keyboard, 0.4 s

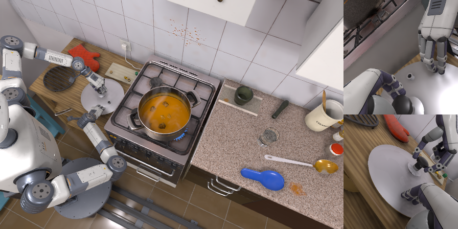R -426 1298 620, 1 100 6, 6 -6 100, 96, tips 15 -12 123, 21 106 124, 4 109 125, -13 107 122, -28 104 102. L -418 1247 789, 0 100 0, -89 0 45, 38, tips 20 -20 125, 22 -73 126, 3 -73 126, -10 -43 56, -22 -42 51. Base. Camera 1326, 4 89 45, 100 -5 0

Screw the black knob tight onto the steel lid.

R> x3 middle 1 -3 1 L> z10 thumb -3 4 0 index 2 -3 0 middle 3 -4 0 ring 0 0 6 little 0 2 4
